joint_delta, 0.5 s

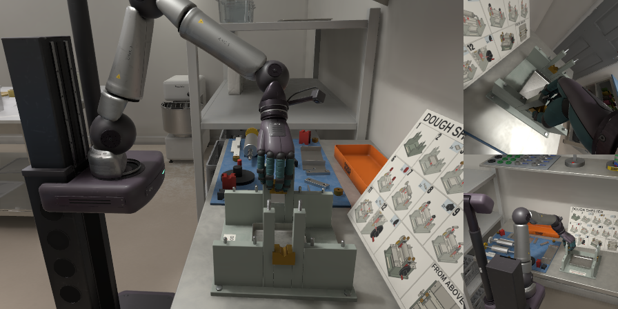R joints -15 21 -26 103 -29 54 92, 494 -142 119, -1 7 -100, 9 -99 -7, 20, tips 15 27 125, 21 63 126, 4 62 125, -13 60 122, -27 59 109. Torso joints 574. Base. Camera 450 -843 439, -9 94 -34, 100 8 -2

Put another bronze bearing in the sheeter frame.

R513523504513516464501485t500516496i500491498m500497498r501497499l500500500 B500500500
